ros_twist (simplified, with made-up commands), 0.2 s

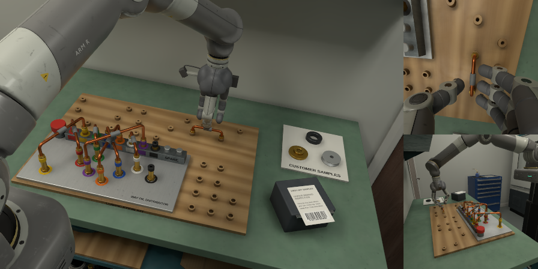R 725 -182 88, -11 0 -99, 99 7 -11, 21, tips 0 -23 176, 30 21 178, 0 21 178, -30 21 178. Base. Camera -120 -318 758, 75 13 -65, 25 -96 9

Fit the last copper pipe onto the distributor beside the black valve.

twist: {linear: {x: 0.007, y: -0.009, z: -0.016}, angular: {x: 0.00, y: 0.00, z: 0.00}}
gripper: {position: 0.022}
thumb: {thumb_x: 0.000, thumb_y: 0.000, thumb_z: 0.000}
index: {index_x: 0.000, index_y: 0.000, index_z: 0.000}
middle: {middle_x: 0.000, middle_y: 0.000, middle_z: 0.000}
ring: {ring_x: 0.000, ring_y: 0.000, ring_z: 0.000}
cmd_vel: {linear: {x: 0.000, y: 0.000}, angular: {z: 0.00}}
